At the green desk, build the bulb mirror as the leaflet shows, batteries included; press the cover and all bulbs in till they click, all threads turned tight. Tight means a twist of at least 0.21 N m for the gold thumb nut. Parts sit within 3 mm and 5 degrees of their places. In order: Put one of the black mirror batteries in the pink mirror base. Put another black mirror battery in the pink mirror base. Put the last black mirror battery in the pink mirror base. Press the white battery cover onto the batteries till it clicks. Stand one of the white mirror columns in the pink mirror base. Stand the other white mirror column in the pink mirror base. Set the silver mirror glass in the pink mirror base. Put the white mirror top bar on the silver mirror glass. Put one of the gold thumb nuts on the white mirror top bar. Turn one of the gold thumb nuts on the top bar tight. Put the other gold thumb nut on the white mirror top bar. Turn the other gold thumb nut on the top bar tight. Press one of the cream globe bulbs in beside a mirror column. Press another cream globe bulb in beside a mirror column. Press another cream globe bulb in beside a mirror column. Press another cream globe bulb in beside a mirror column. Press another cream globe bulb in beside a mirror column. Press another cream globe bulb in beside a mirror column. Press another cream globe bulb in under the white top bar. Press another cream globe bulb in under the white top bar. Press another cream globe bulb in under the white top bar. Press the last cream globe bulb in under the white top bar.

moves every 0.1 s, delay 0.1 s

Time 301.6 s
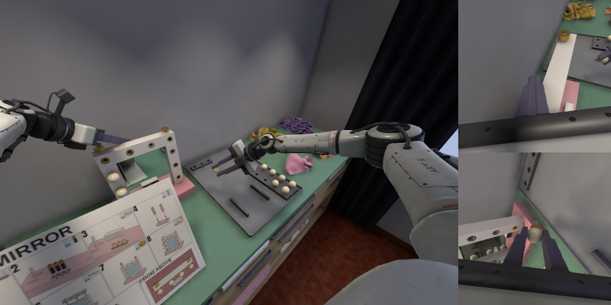C533 R481613385423561520556579474030e587546326 L408572376529561574593500463000e433526266 E470533

R469505493516490503500
R470505493516490503500
R470507493516491503500
R470508494517492502500
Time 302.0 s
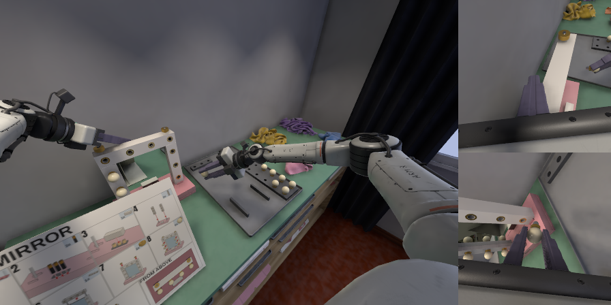C533 R468616381418552522554584502030e581554327 L408572376529561574593500463000e433526266 E470533

R469509495517493502500
R469511495517493503500
R470513496518494503500
R472513499518496503500
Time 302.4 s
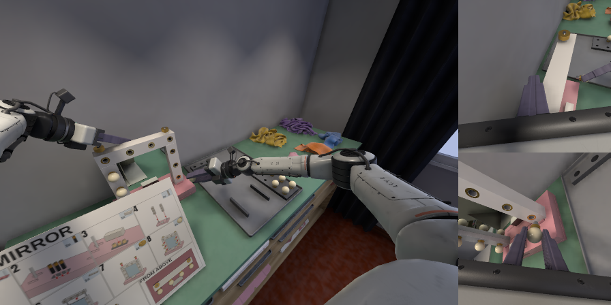C533 R454620379413543525549582530030e574566326 L408572376529561574593500463000e433526266 E470533

R477512500515498502500
R484510501510499501500
R492505501506500501500
hold
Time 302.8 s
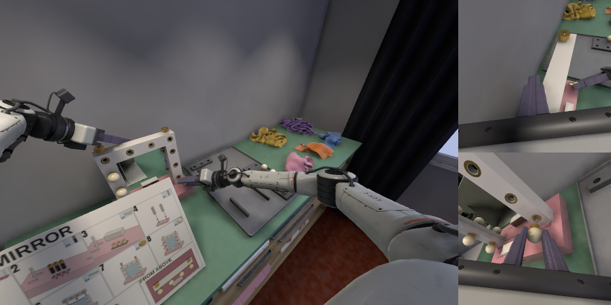C533 R447624379412536530546577544030e568576323 L408572376529561574593500463000e433526266 E470533

hold
hold
R496500504499500499500
R491500509499500498500
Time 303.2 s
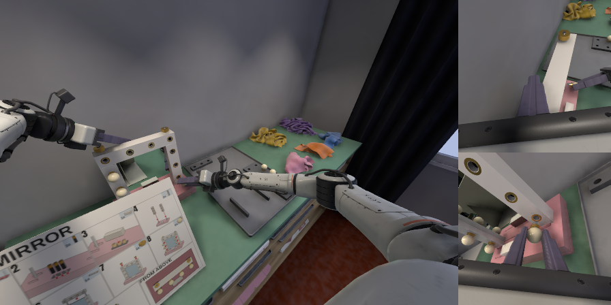C533 R446624380412536530547577544030e567576323 L407572376529561574593500463000e433526266 E470533

R490501510
R493500509
R496500505
hold
